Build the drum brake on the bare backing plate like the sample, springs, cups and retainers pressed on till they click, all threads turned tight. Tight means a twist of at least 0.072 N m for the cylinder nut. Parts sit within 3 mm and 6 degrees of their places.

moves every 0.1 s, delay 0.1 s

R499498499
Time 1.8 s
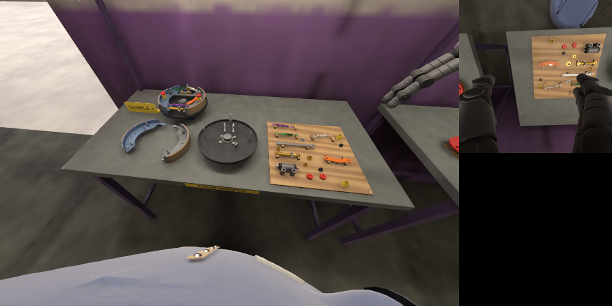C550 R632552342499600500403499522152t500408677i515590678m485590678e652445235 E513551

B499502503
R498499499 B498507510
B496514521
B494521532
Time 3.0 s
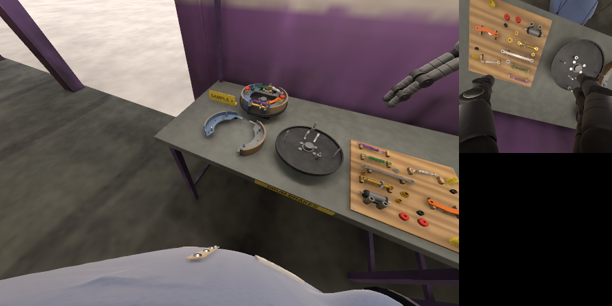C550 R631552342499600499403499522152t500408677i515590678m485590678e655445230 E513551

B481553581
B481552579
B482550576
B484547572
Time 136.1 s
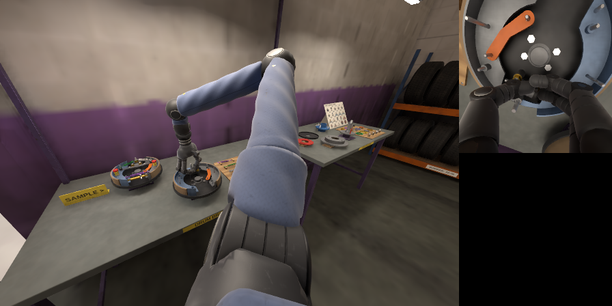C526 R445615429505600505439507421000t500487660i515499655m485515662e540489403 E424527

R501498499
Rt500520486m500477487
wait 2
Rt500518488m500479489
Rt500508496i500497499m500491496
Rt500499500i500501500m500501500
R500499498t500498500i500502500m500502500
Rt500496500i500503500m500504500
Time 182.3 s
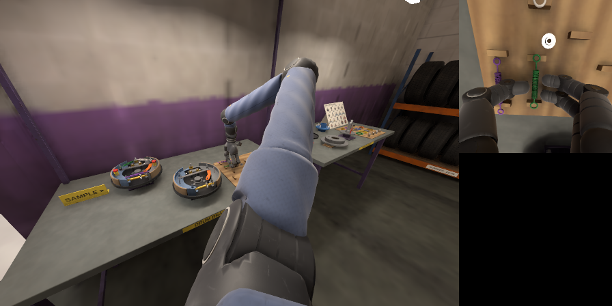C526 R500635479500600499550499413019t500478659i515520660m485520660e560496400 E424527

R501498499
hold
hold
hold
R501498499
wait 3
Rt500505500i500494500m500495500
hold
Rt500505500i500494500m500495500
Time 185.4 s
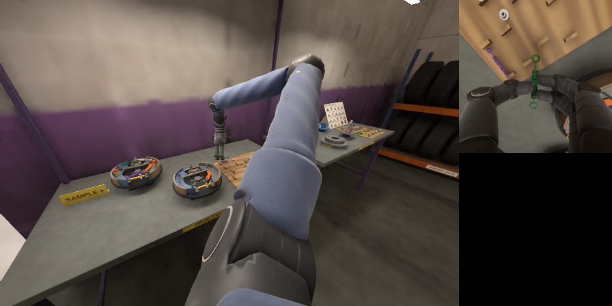C526 R482613466500600500482500402004t500484658i515511660m485512660e563494397 E424527

R472483480499539500500
R472485480500539500500
R472488479500539500500
R471491478499538500500
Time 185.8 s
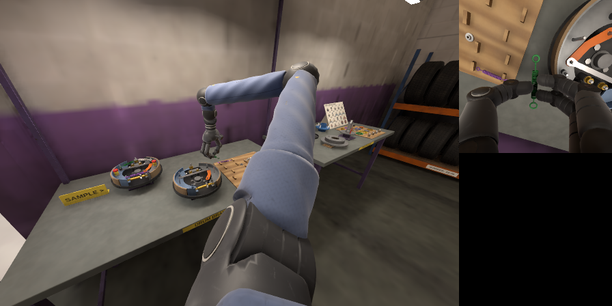C526 R468606457500600500425500433004t500484658i515511660m485512660e561500402 E424527

R470494478499538501500
R469496478500539501500
R468498476500539500500e481513513
R467499475500538500500e477506511
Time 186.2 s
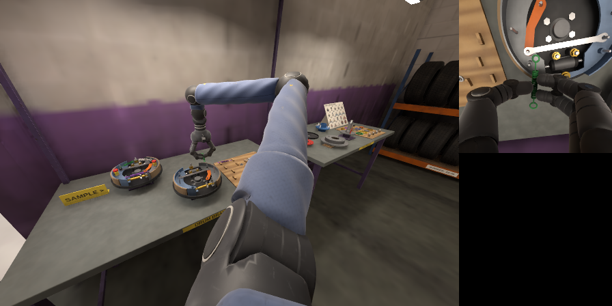C526 R456604449500600500403500478004t500484658i515511660m485512660e557506406 E424527

R466499475500537500500e475503510
R466498475499534501500e475500508
R469500477499529501500e476491504
R473503480500522501500e476483500
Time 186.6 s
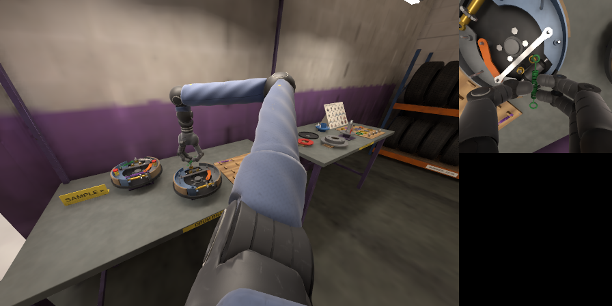C526 R441605437501600499406501534004t500484658i515511660m485512660e544505410 E424527

R480508485500515501500e481481497
R489511491500508501500e486485497
R497507496e495493498
R501501499500501501500e501499500
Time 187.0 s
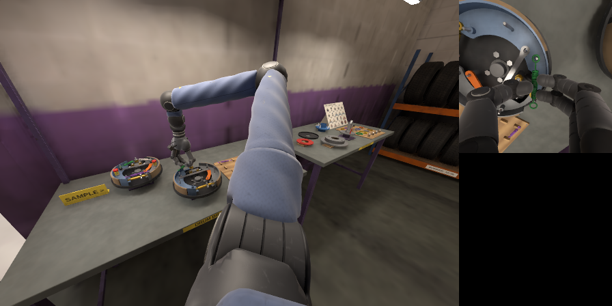C526 R435609433501600500412501547004t500484658i515511660m485512660e537497408 E424527

Re502503501
R501498499500500501500
hold
hold
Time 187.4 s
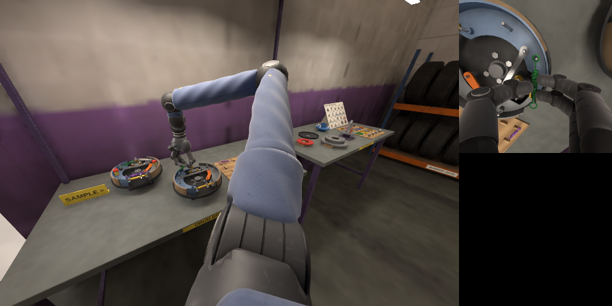C526 R435609433500600499412500548004t500484658i515511660m485512660e538497408 E424527

R500499499e497498500
R500500500e496493498
R501501500e495491497
R501502500e496492497
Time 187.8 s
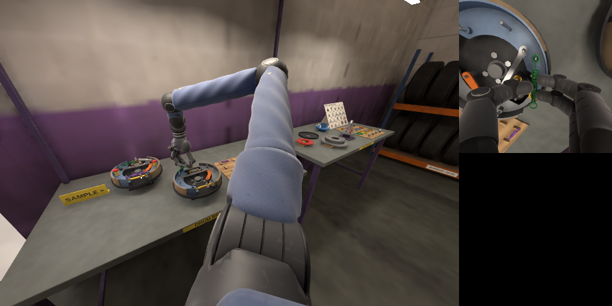C526 R435610434500600499412500548004t500484658i515511660m485512660e537496407 E424527

R501503499500500501500e497497499
R501503498
R501503499
R500503499
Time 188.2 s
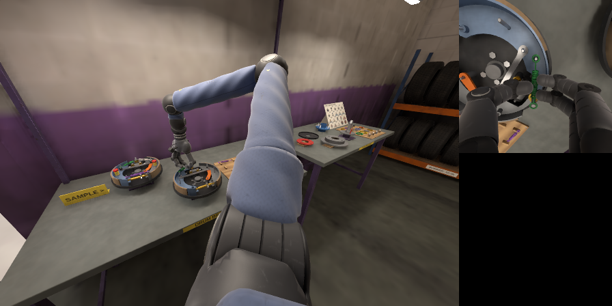C526 R435612434500600499412500548004t500484658i515511660m485512660e536493407 E424527

R500503499
R501503498
hold
hold
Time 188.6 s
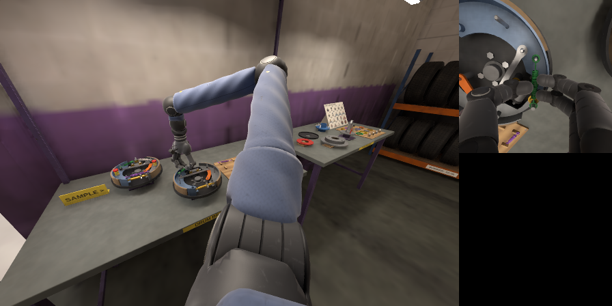C526 R435614434500600499412500548004t500484658i515511660m485511660e536494407 E424527

R500498499
hold
Ri500497499m500498500
Rt500502499i500499500m500499500
Rt500499500i500501500m500501500
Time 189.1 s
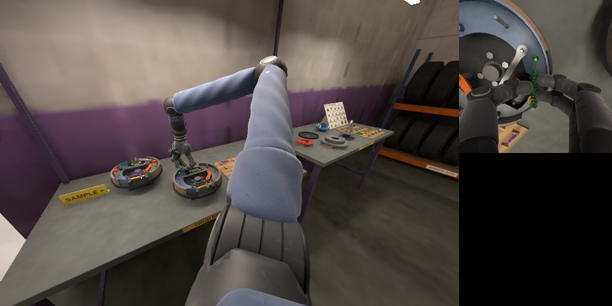C526 R435614434500600499412500548004t500484658i515511660m485512660e536494407 E424527

Rt500498500i500502500m500502500
Rt500496500i500504500m500504500
Rt500498500i500505500m500504500
hold
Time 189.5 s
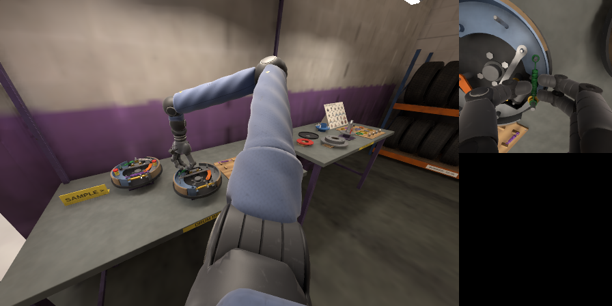C526 R435614434500600499412500548011t500481659i515514660m485515660e536494407 E424527

hold
Ri500502500
R501496499
R501493498
R502493494
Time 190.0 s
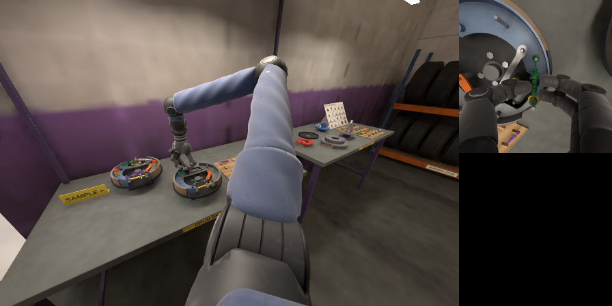C526 R435613434500600499412500548013t500482658i515517660m485516660e536494407 E424527

R504496489i500499500
R505499487
R505499487
R503499491
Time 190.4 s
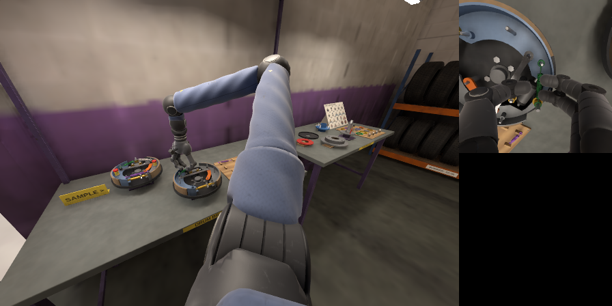C526 R436612430500600500412500548012t500482658i515517660m485516660e538493406 E424527

R502499496500501499500
R501499499
hold
hold
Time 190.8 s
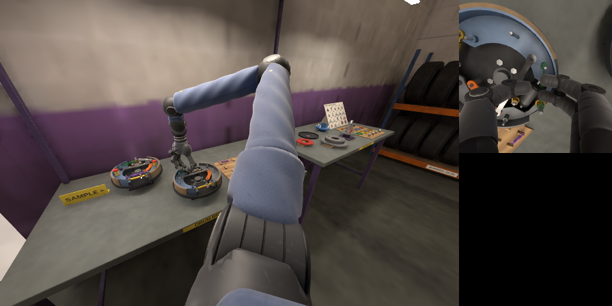C526 R437612429500600500413501549012t500482658i515516660m485516660e538493406 E424527

R501500498
R501503498
R500506499
R500506499
R501506498i500501501m500501501
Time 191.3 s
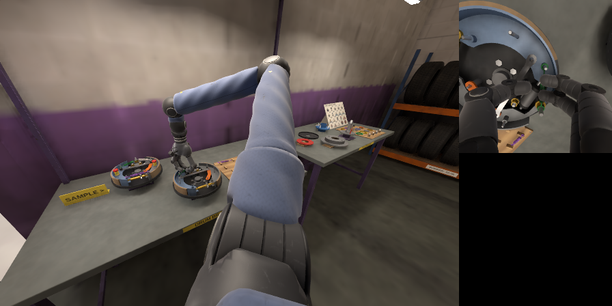C526 R436614429500600500413500549011t500482658i515515659m485515659e538494407 E424527

R502509498m500502502
R502511498m500503503
R502512498i500503503
R503513497i500504505m500504505
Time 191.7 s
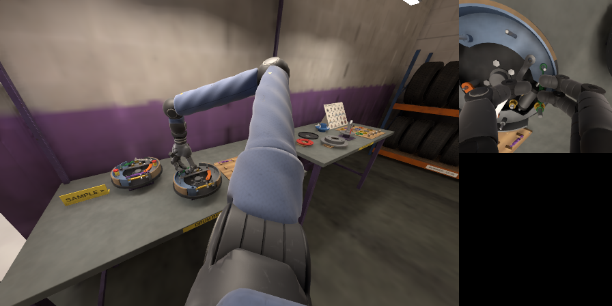C526 R436615430499600500413499549010t500482659i515514657m485514656e538496408 E424527

R503514497m500505506
Ri500505507m500506507
Ri500506508m500507508
Ri500507509m500508509
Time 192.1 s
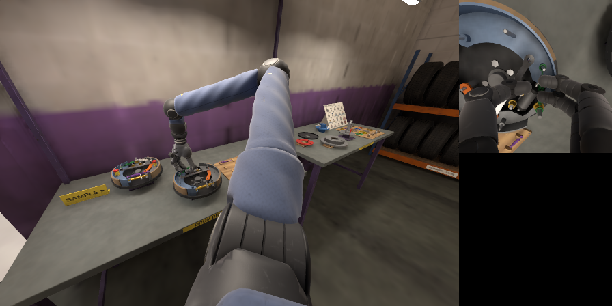C526 R436615430499600501413499549009t500482659i515514656m485514656e538496408 E424527

Ri500508509m500508510
R503512497t500496500i500513509m500514510
R503500497i500515509m500515510
R503485498498499498500i500516509m500516510
R508476504499496499500t500499500i500514507m500515508
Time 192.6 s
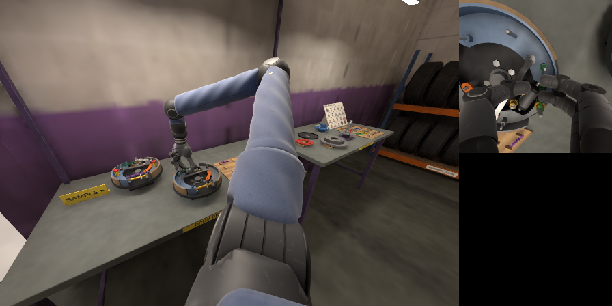C526 R436614430499600500413499549016t500479659i515517660m485517659e538495408 E424527

R516473509500493499500i500502500m500504501e507474485
R529480518500485500500i500494496m500494495e511472482
R540489527500477500500i500492495m500492494e516479483
R547497533500471500500i500494496m500493495e517486486
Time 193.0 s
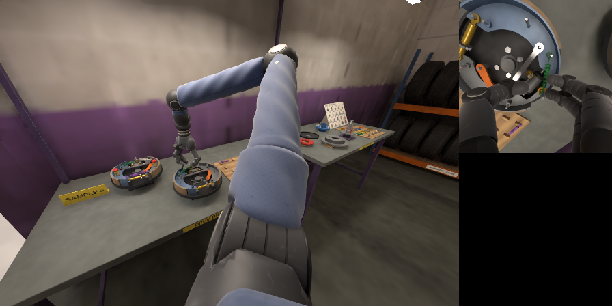C526 R443606434500600500407500537027t500478658i515527664m485527665e543485401 E424527

R548499535500466500500e514486486
R546499533500464499500e509485487
R544500530501463499500e504486488
R541500529501462500500e501487490
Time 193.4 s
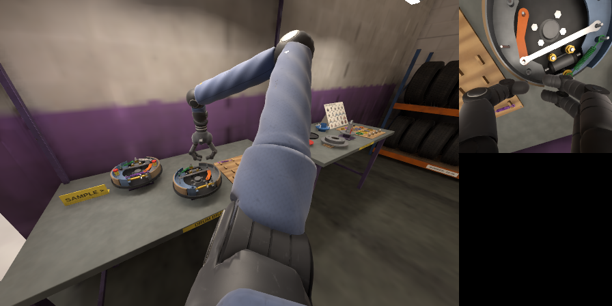C526 R462606448500600498400500490021t500478659i515521660m485521660e550478393 E424527

R540502528501463500500e498489493
R540505527501463499500
R538506526501463499500
R537507526501462500500
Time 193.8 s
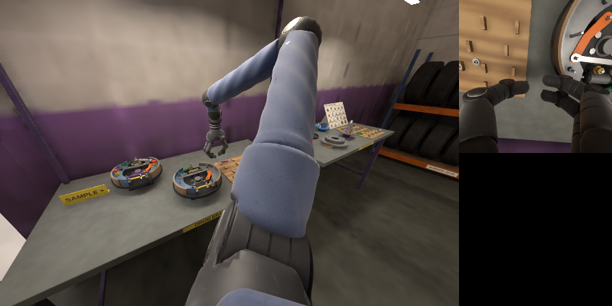C526 R479608461500600499421499439020t500478659i515521660m485521660e550472389 E424527

R537507526501462500500
R538507527501462500500
R538508526500463500500
R539508527501463500500
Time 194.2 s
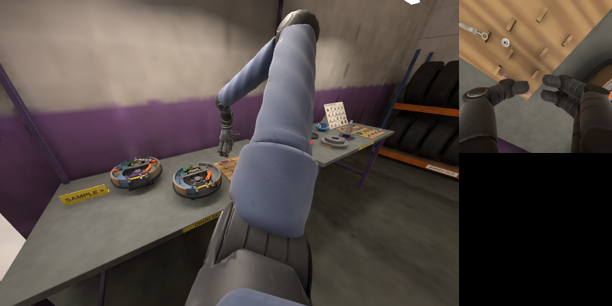C526 R497612475500600499472499404020t500478659i515521660m485521660e545469388 E424527

R540509528501463500500
R543509529501463500500e481508512
R545510531501463500500e481513515
R544509531501466500500
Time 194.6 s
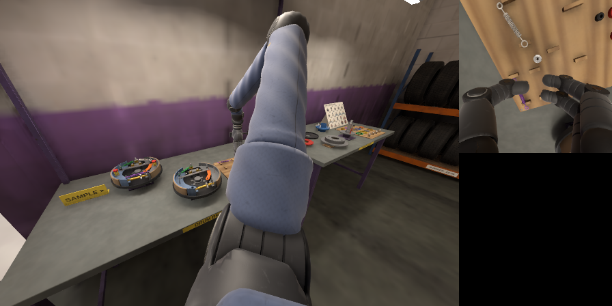C526 R512616486500600498520498402020t500478659i515521660m485521660e540469390 E424527

R542509529501471500500
R535509525501478500500
R528511519501483500500
R518512511501489500500
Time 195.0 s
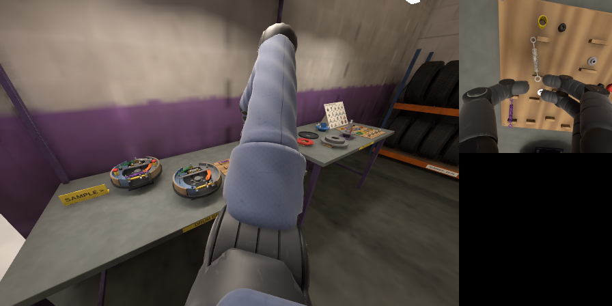C526 R529621499499600498560499420020t500478659i515521660m485521660e535475396 E424527

R510513505501494500500
R504507502
hold
hold
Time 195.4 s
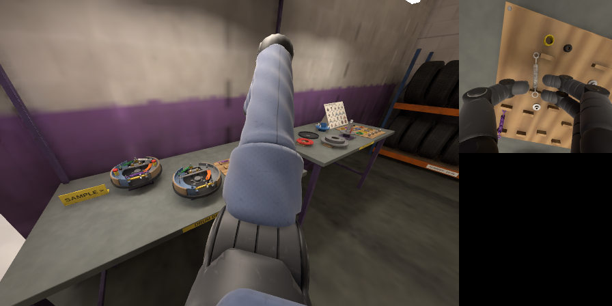C526 R535626503499600499569499427020t500478659i515521660m485521660e535480399 E424527

R500499498
hold
hold
hold
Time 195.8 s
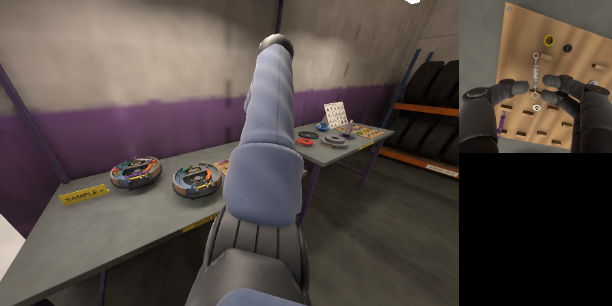C526 R534626503499600499568500427020t500478659i515521660m485521660e535480399 E424527

hold
hold
R501506499497498504500
R502514499494497507500
R502518500495498505500
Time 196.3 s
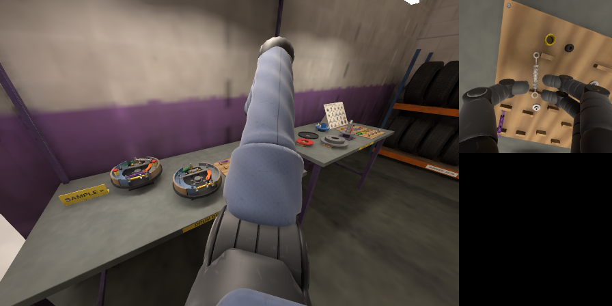C526 R535628503496600496570500428020t500478659i515521660m485521660e537482400 E424527

R501516499498499502500
R500511498
R500507498
R500504499
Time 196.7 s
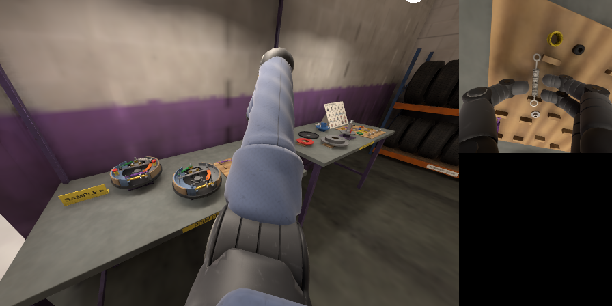C526 R535635503493599492571499429020t500478659i515521660m485521660e539488403 E424527

R501503499
hold
hold
hold
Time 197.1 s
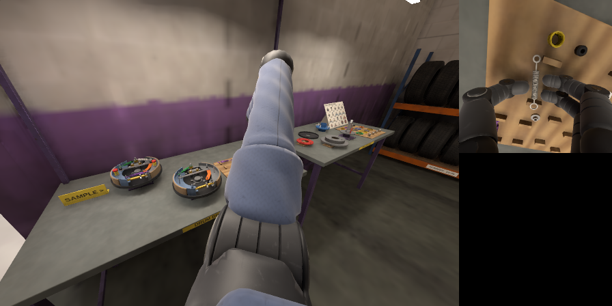C526 R535637503493599492571500429020t500478659i515521660m485521660e539490404 E424527

hold
hold
R500498499
R500497499
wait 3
Rt500502500i500495500m500495500
hold
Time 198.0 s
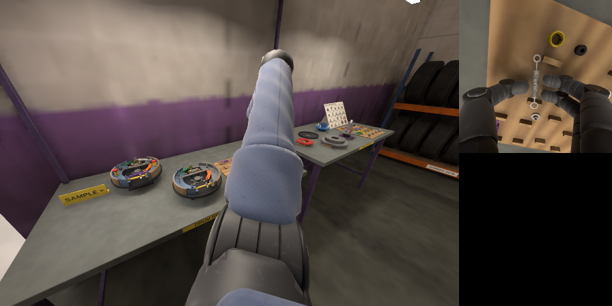C526 R534636503493599492571500429020t500478659i515521660m485520660e539489404 E424527

Rt500503500i500495500m500495500
Rt500504500i500495500m500495500
Rt500504500i500495500m500495500
Rt500504500i500495500m500495500
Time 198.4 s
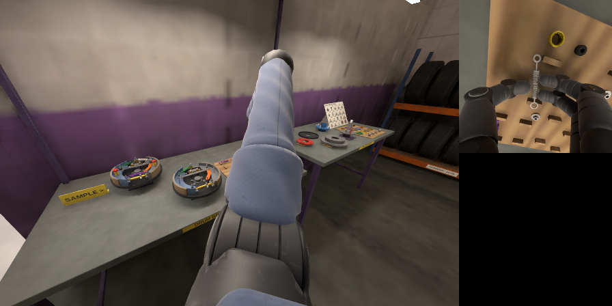C526 R534636503493599492571500429011t500481659i515515660m485515660e539489404 E424527

Rt500504500i500495500m500495500
Rt500504500i500495500m500495500
Rt500501499i500499499m500499499
Rt500502497i500498498m500498498
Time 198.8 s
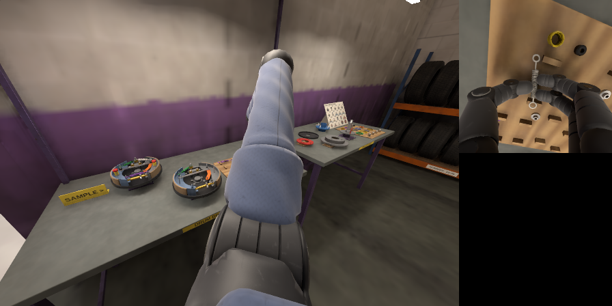C526 R535636503493599492571500429004t500484660i515511661m485510661e539489404 E424527

Rt500504496i500497497m500497497
Rt500505497
Rt500506497i500496498m500496498
hold
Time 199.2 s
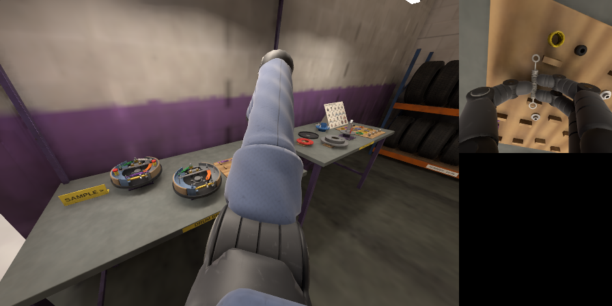C526 R534636503493599492571500429004t500484659i515511660m485511660e539489404 E424527

hold
R501489499
R499479498
R492472493500502500500
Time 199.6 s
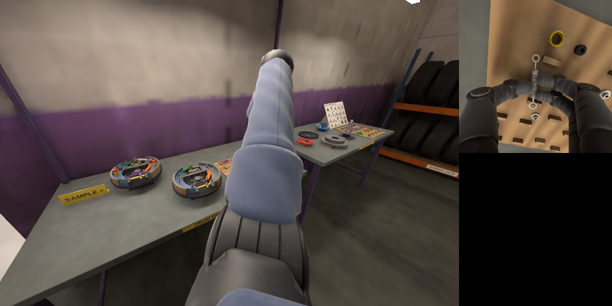C526 R535634503493599492571500429004t500484659i515511660m485511660e538487402 E424527

R483472486500504500500
R471475478500506499500
R461480470501508499500
R454483466501511499500
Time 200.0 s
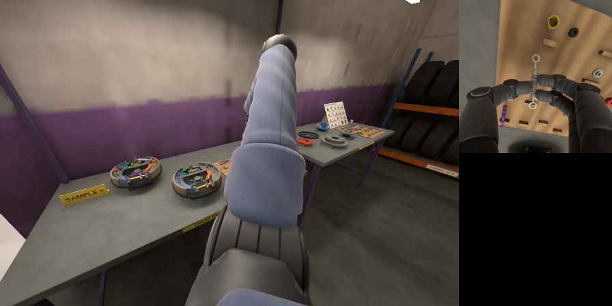C526 R527624498493600493567500426004t500484659i515511660m485511660e537479397 E424527

R452482465500513499500
R452482465500515499500
R452482465500516499500
R452482464500516499500
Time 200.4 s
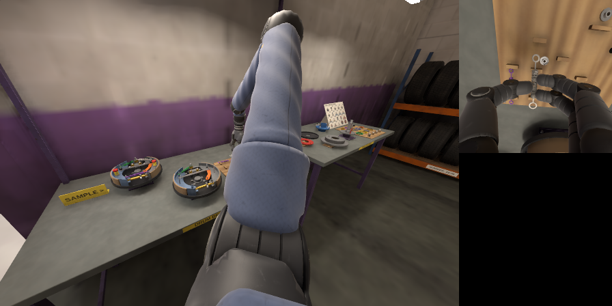C526 R507617484495600496551500414004t500484659i515511660m485511660e537467389 E424527

R452481464500516499500
R451481464500516499500
R451482465500516499500
R451485465500515499500
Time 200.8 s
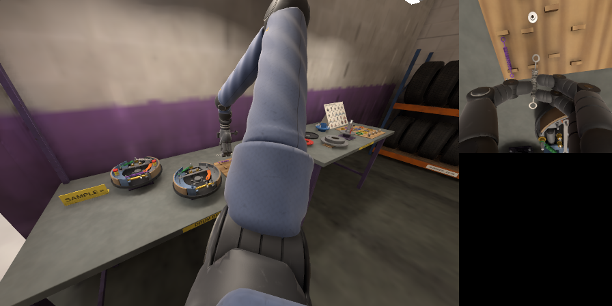C526 R487610469496600499529500404004t500484659i515511660m485511660e537461384 E424527

R452487465500514499500
R454491465499513499500
R457495467499511499500
R464500473499508499500
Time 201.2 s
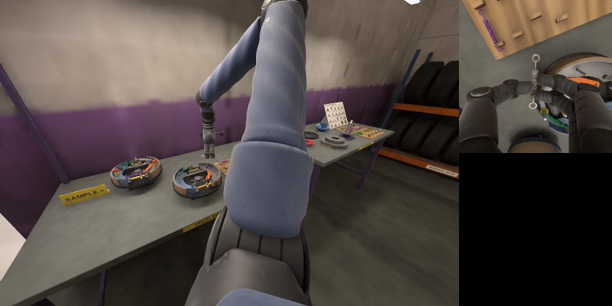C526 R464604452499600500506500400004t500484659i515511660m485511660e532458383 E424527

R471504478500506500500
R482508486
R491510491499501501500
R498507496499501500500
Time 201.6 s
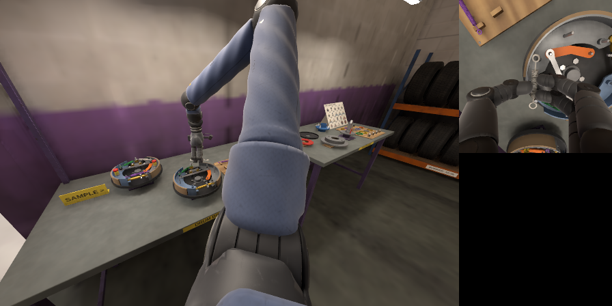C526 R453607445500600500499500400004t500484659i515511660m485511660e529461386 E424527

hold
R500498499
hold
hold
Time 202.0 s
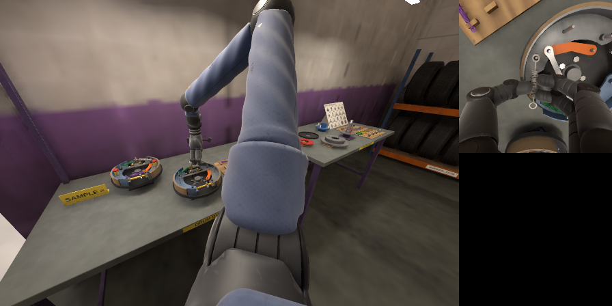C526 R452609444500600499498499400004t500484659i515511660m485511660e528461386 E424527

R501499499500499501500
R500501498500498500500
R500502498
R500502498
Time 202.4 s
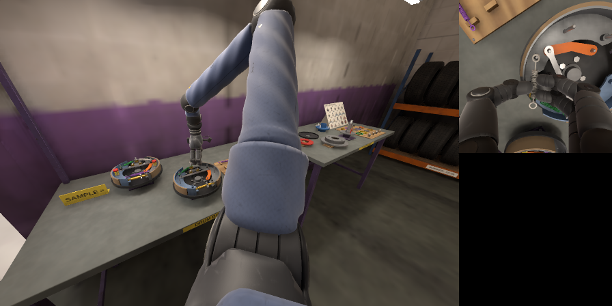C526 R452610444500600499500499400004t500484659i515511660m485511660e528462387 E424527

R501502498
R501503498e497504505
R501503499e496504505
R501503499
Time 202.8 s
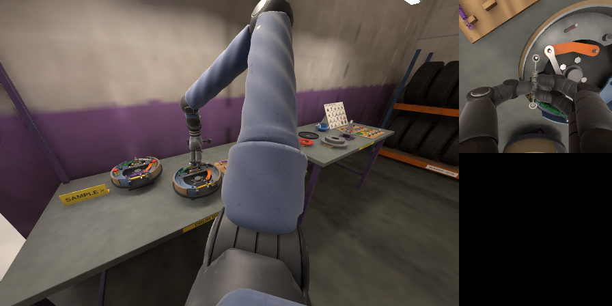C526 R452611444500600499500499400004t500484659i515511660m485511660e528462387 E424527

R501504499
R500503498
R500501498
R501499499
